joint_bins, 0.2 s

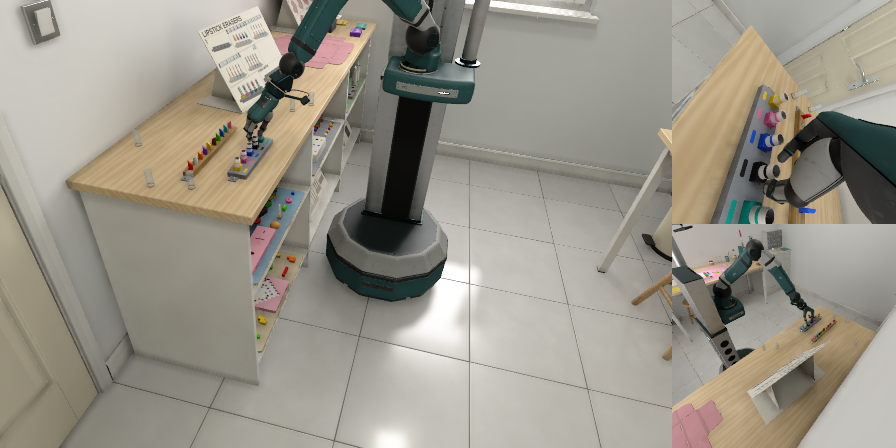R joints 46 41 104 -6 -29, 477 -442 858, -13 -29 -95, 92 -40 0, 16, tips 15 25 124, 16 69 126, 7 44 71. Torso joints 619. Base. Camera 1672 49 1526, -77 -14 -62, -23 97 6

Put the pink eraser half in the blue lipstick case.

128 123 128 133 128 42 128 128 128 128 128 128 127 128 129 128 128 128 128
